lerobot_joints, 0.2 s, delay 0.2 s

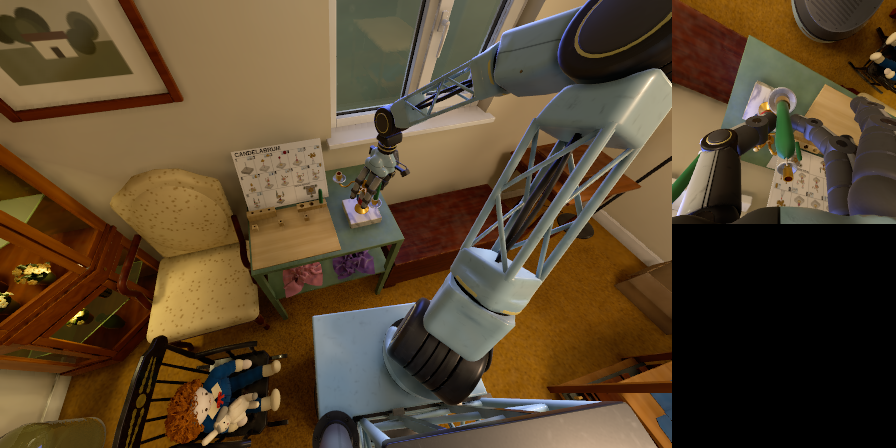R joints 46 33 52 116 -33 48 -97, 623 -44 1084, -1 2 -100, -52 85 3, 13, tips 0 -20 175, 30 95 176, 0 16 177, -30 95 176. Torso joints 599. Base. Head -7 54. Camera 12 194 1741, 58 -7 -81, -13 -99 0
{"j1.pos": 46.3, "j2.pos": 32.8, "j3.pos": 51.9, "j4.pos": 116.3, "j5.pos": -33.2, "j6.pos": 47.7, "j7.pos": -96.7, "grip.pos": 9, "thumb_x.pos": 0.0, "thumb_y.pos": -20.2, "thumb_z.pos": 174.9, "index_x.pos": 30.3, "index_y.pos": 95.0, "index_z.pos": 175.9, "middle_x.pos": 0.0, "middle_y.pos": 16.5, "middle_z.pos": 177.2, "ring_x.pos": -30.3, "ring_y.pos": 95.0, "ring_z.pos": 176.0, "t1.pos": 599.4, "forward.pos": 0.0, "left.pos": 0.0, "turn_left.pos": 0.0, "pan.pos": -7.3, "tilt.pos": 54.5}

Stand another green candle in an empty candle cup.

{"j1.pos": 45.2, "j2.pos": 34.0, "j3.pos": 50.5, "j4.pos": 116.6, "j5.pos": -34.5, "j6.pos": 46.3, "j7.pos": -95.7, "grip.pos": 0, "thumb_x.pos": 0.0, "thumb_y.pos": -2.8, "thumb_z.pos": 167.5, "index_x.pos": 30.3, "index_y.pos": 94.6, "index_z.pos": 176.1, "middle_x.pos": 0.0, "middle_y.pos": -10.4, "middle_z.pos": 164.5, "ring_x.pos": -30.3, "ring_y.pos": 95.0, "ring_z.pos": 176.0, "t1.pos": 599.4, "forward.pos": 0.0, "left.pos": 0.0, "turn_left.pos": 0.0, "pan.pos": -7.3, "tilt.pos": 54.5}
